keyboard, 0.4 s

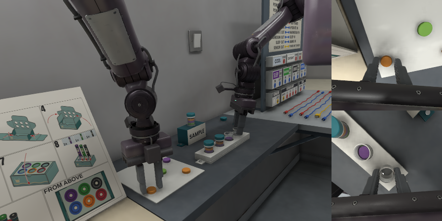R 239 285 800, -18 98 -1, -6 0 100, 29. L -62 302 502, 0 100 0, 90 0 43, 31. Base. Camera 324, -2 23 97, 100 9 0

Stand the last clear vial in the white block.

R> a1 z11 L> f4 s1 x11
